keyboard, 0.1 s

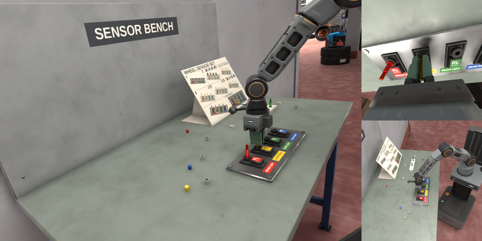R 218 381 754, 0 100 -1, 64 0 77, 8. Base. Camera 435, -4 34 94, 99 13 0

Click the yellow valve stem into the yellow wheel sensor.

> f2 x8
